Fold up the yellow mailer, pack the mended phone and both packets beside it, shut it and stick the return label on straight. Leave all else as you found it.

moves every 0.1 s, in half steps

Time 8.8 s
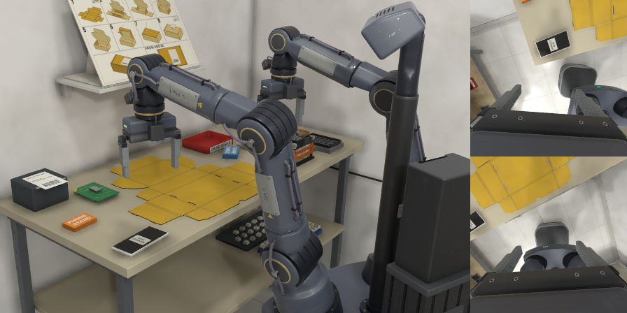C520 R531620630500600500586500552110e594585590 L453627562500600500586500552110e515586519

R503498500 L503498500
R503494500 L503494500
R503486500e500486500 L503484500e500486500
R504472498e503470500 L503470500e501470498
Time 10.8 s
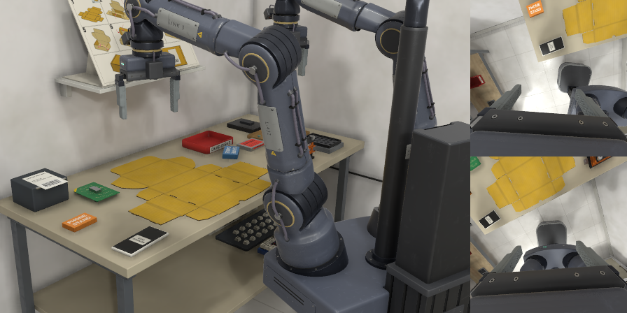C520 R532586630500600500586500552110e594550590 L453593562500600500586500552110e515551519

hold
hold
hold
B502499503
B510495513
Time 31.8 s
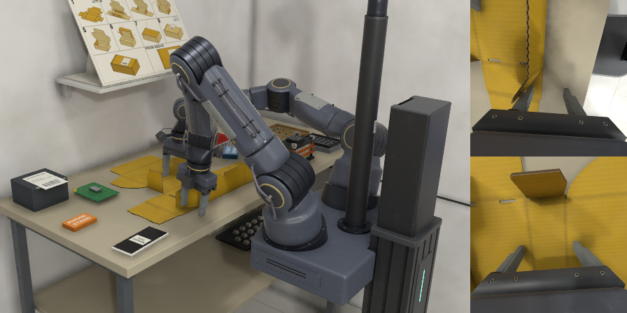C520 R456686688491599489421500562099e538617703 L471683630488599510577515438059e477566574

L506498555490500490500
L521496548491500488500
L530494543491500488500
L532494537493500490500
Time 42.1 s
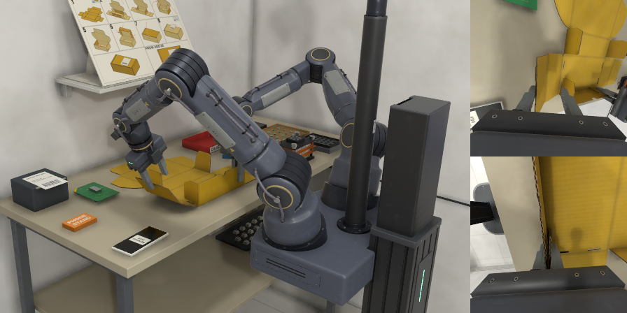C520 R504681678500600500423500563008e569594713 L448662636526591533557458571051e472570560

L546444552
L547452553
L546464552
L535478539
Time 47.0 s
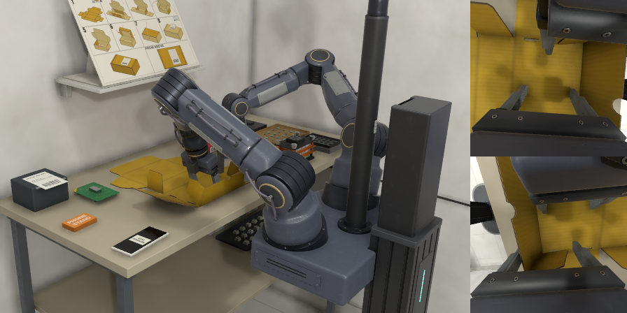C520 R501678680500600500422500563096e568595713 L480685673519595524578500437086e464588593

R498448503
R496430505
R483434522500500500506e509482492
R464460548e492508501
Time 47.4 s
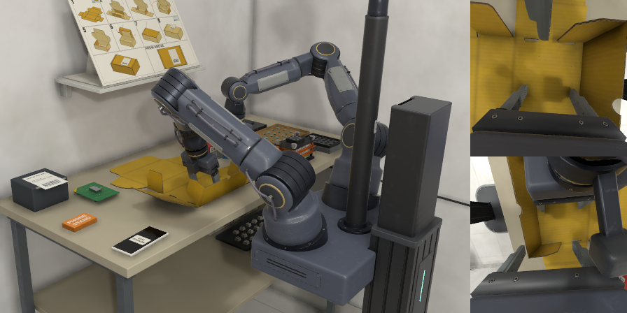C520 R499665683499600500422499563096e570589711 L480685673519595524578500437086e464588593

R449484567e476522505
R442496574e468528503
R442502574e462530501
R442502574e458532499
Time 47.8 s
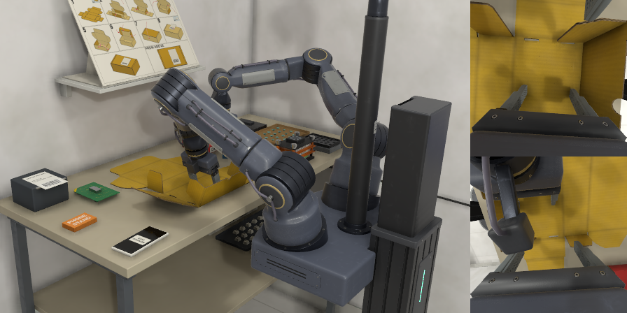C520 R488663697500600500422500563102e564595712 L480685673519595524578500437086e464588593

R445512569
R457534557
R471548535
R485554516
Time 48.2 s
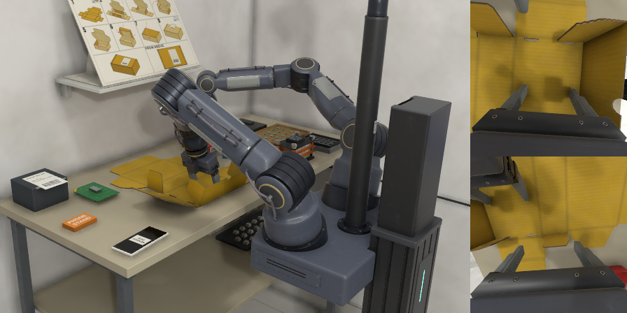C520 R478669709500600500422500563102e556603711 L480685673519595524578500437086e464588593

R496546505
R500536500
R500522500
hold
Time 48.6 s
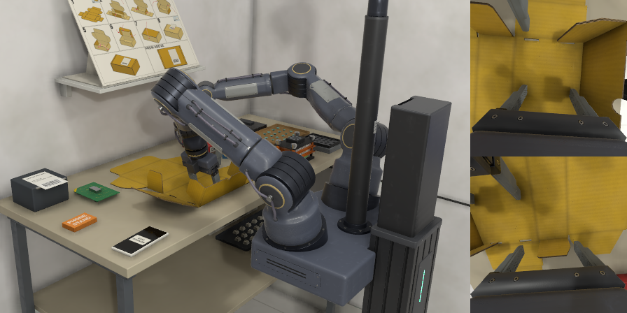C520 R477677710500600500422500563102e555606712 L480685673519595524578500437086e464588593

hold
hold
hold
R509500492500498500504
R518502483e514500508
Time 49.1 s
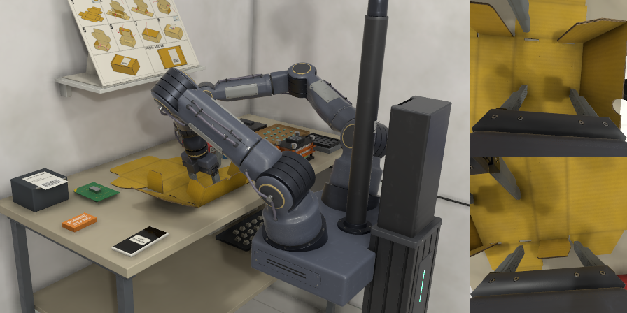C520 R478677709500600500422500562102e555606712 L480685673519595524578500437086e464588593

R518500483
R515500486
R514496488
R514492488
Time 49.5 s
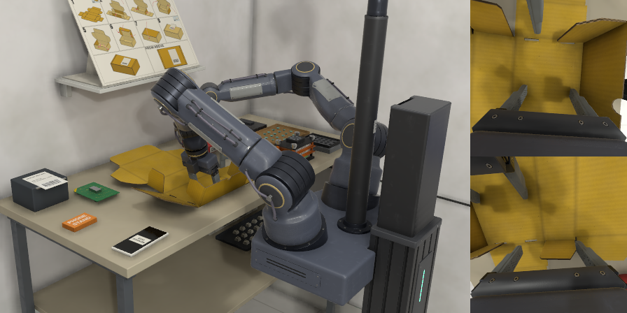C520 R480677707498600501422498562108e558605713 L480685673519595524578500437086e464588593

R514488485495502494500
R515484484492504491500
R517478480488504486500
R521474478486504482500
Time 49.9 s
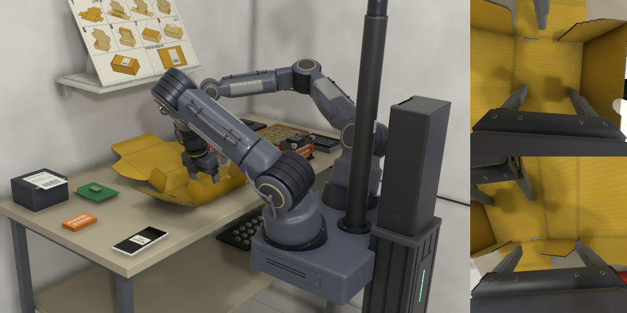C520 R482673705502600498423503564108e558603713 L480685673519595524578500437086e464588593

R525474476486506482500
R526474475486506482500
R531480473489504484500
R533486473
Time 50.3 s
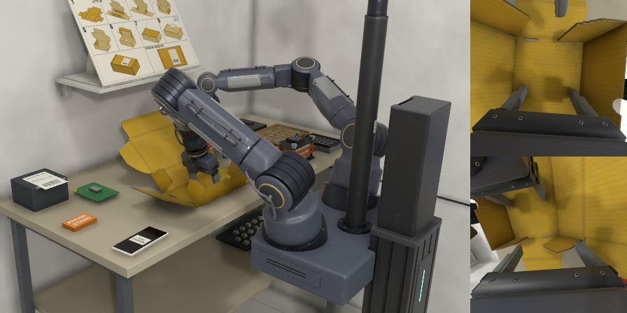C520 R486667701512599490427515566107e557601711 L480685673519595524578500437086e464588593

R535494471498500496500e524494508
R535500474502500501500e531490509
R531508476505500506500
R531512476507500510500
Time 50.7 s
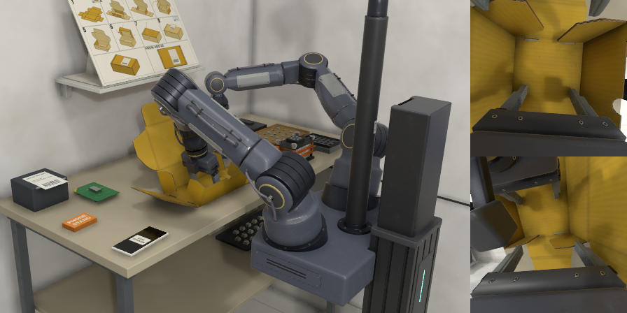C520 R493666696509599493427512567106e564597712 L480685673519595524578500437086e464588593

R524514481509500514500
R518514486511500516500
hold
R505514496502500501495
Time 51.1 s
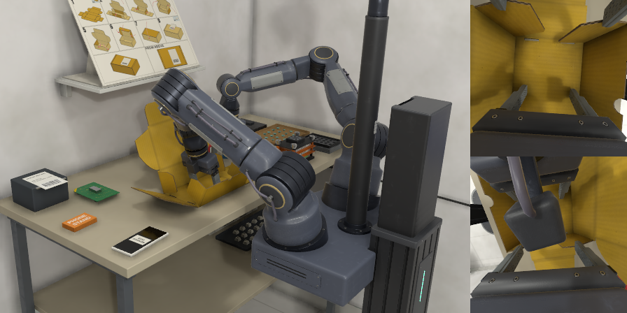C520 R496667693500600500426500567106e570593713 L480685673519595524578500437086e464588593

hold
hold
R504516501
hold
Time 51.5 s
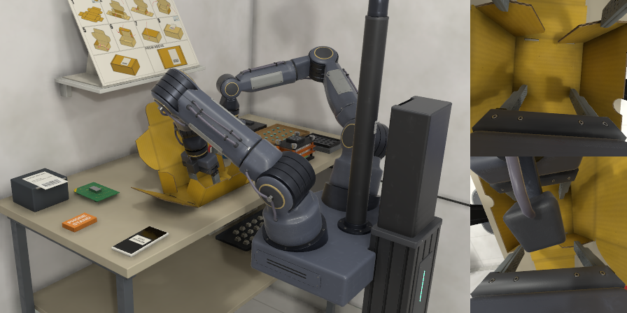C520 R496667693500600499426500567100e570593713 L480685673520595524578500437086e464588593

hold
R503516502502500501484
R503518502
R503518502503500500481
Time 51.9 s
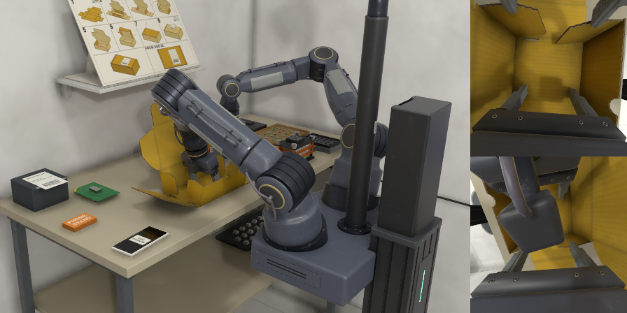C520 R496667693499600499426500568084e570593713 L480685673520595524578500437086e464588593

R503518502
R503516502500498500481
R503516502500498500500
hold
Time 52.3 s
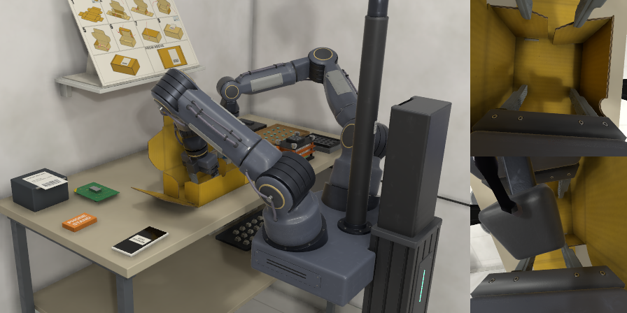C520 R496669694499600500426500567051e570594713 L480685673519595524578500437086e464588593

R502510501
hold
hold
L498504496498500503460
L498474493495500506460
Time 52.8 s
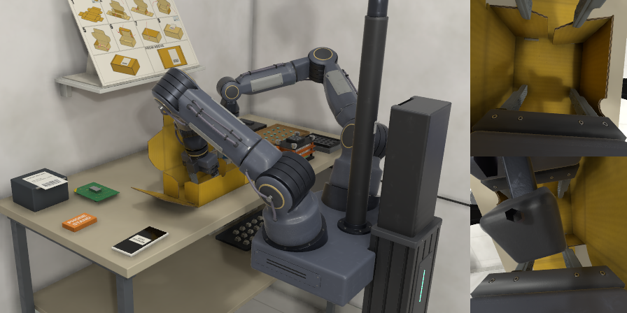C520 R495669694499600500426499567050e570594713 L480685673518596523578500437086e465588593

L497432488492498507460
L496400482492496507500
L483406460491490506460
L468424436490482503460
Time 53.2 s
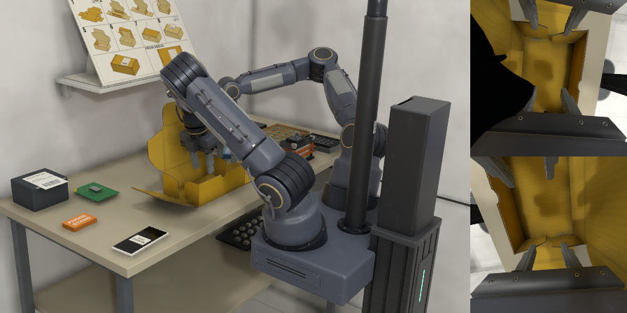C520 R495669694499600500426499567051e570594713 L477666666513598518581500442046e470577587

L454458412492470497472
L444484398493464492500
L436494392493456490500
L434496398492448487500e505486424
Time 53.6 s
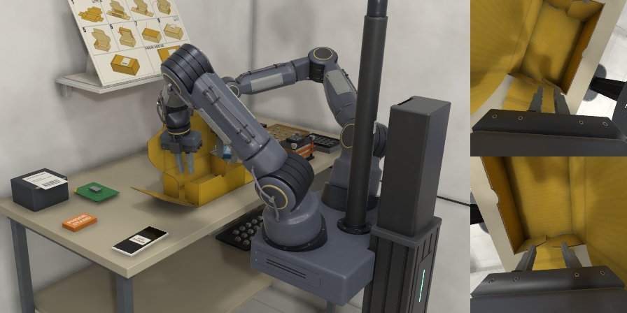C520 R495669694499600500426499567051e570594713 L464662645513598517594493468020e473569570

L425498403493434480500
L421500412495422474500
L414500415495412471500
L418502420495414471500
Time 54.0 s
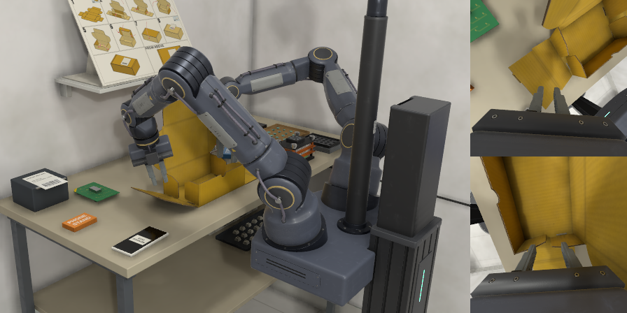C520 R495669694499600500426499567051e570594713 L447662626521595523593473526020e474569557

L423514429495414471500
L439530449495422474500
L467548480497442478500
L493558510500464487500
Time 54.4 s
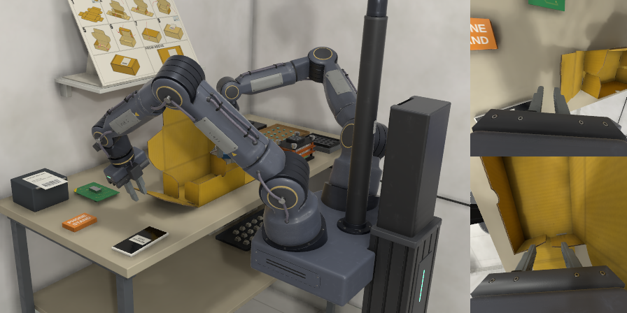C520 R495669694499600501426499567051e570594713 L436669618524591533563460567020e470572553

L506548519502482494500
L507534518501490496500
L504516508501494498500
L503504502500498500500
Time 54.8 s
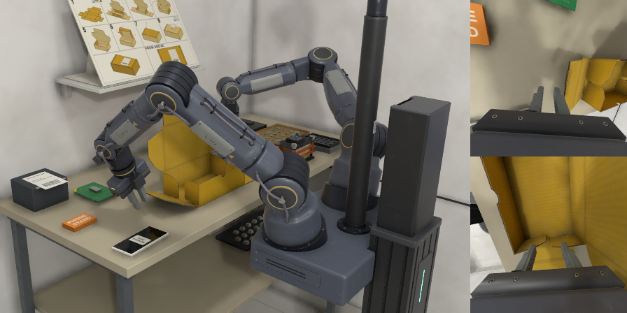C520 R495669694499600501426499567050e570594713 L437676621524590535556457571020e467576555

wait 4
L502500501
hold
L502498501
hold
hold
hold
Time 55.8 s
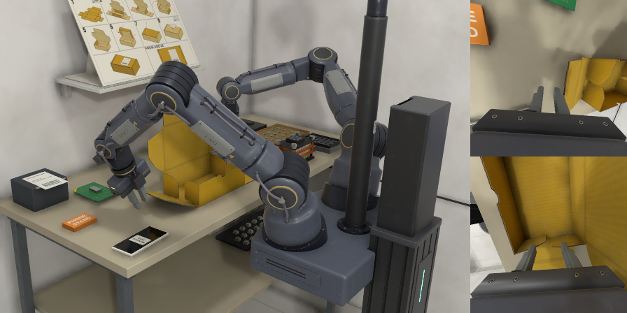C520 R495669694499600501426499567051e570594713 L437676621524591535556458571020e467576555

L512492511502500501540
L519482524504498501540
L523468532507498500540
L521460536510498500540
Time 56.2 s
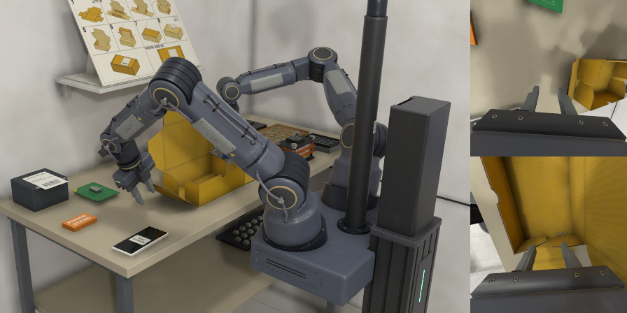C520 R495669694499600501426499567050e570594713 L440671626523589538556455570045e468574556

L520458543518496496528
L523464550526494492500
L529474555535492487500
L535484554540490483500
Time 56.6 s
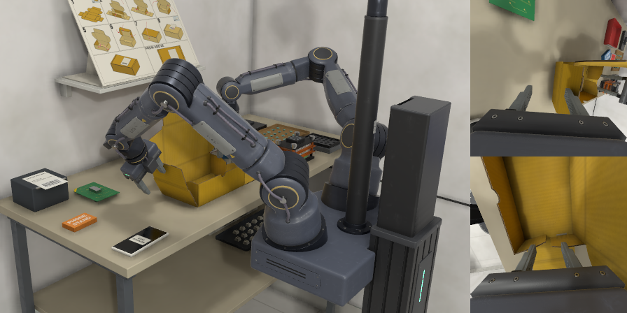C520 R495669694499600500426499567050e570594713 L446664637527577557549438561066e469574552

L536496555535488487500
L535502557526488495500
L535508559520490500500
L534512558516488502500
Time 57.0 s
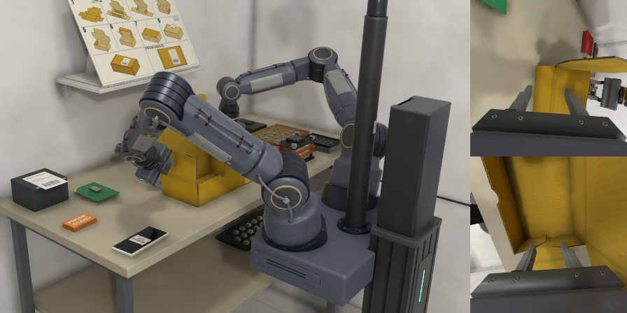C520 R495669694499600500426499567051e570594713 L453665649525564573542425552066e464580549

L533514555510486507500
L531514551505486514486
R504510501 L525512539489488524500
L518512526475490534500e547432583
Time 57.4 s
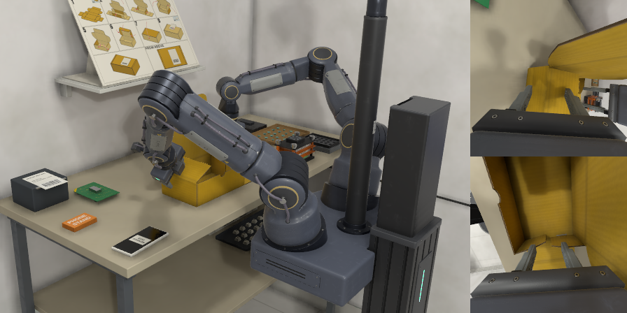C520 R495669694499600501426499567051e570594713 L458669658509568573546432558066e463580555

L510506517469492537500e568420596
L504506508473494532500
L499504502474496531500
L500504503475498529500
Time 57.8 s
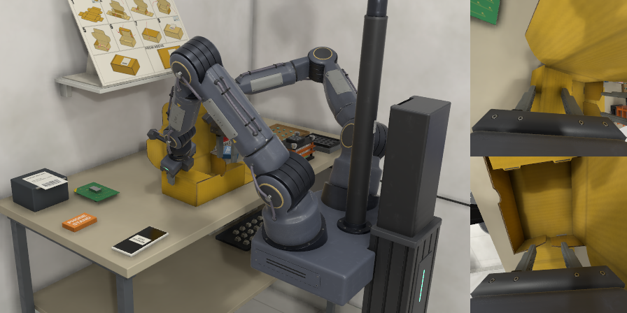C520 R495669694499600500426499567050e570594713 L458670660489580559556456570052e478566574

L498506503474496531500
L496510502474496531500e604474604
L493510502471496531500e609488605
L490520500466498532500e614506614
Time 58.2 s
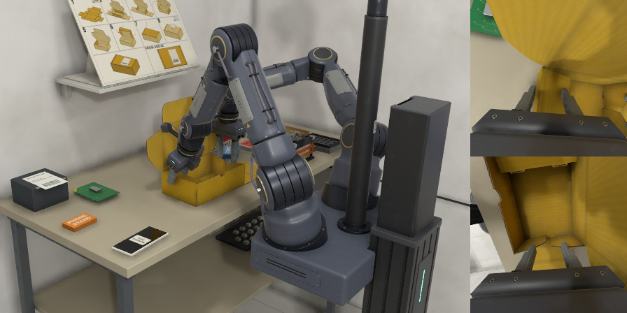C520 R495669694499600500426499567050e570594713 L458672661470585542561483577052e499559595

L485528496467498530500e605524610
L481536488478498519500e553530575
L482538481e505526539
L484538481e485522524
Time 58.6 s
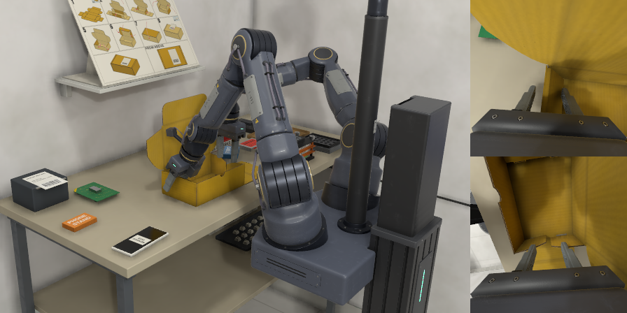C520 R495669694499600500426499567050e570594713 L455680659460586531562500579052e511564610

L490532487500500500460e484518518
L496518492500500500460
L499506494500500500460
hold
